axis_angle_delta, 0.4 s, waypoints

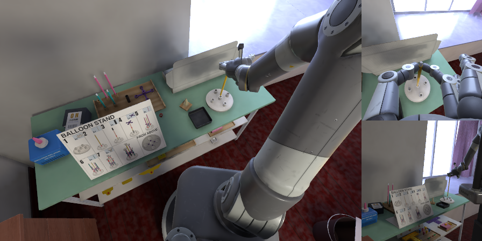R 690 0 325, 84 9 -54, 14 -99 5, 3, tips 0 -18 175, 30 99 175, 0 9 177, -30 99 175. Camera 6 164 938, 48 6 -87, 12 -99 0

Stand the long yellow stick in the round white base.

position: 0.0 -0.2 -0.5; rotation: -0.46 -0.20 -0.87 0.2; gripper: 0.0; thumb: 0.0 2.5 -1.2; index: 0.0 0.0 0.0; middle: 0.0 -3.8 -2.4; ring: 0.0 0.0 0.0
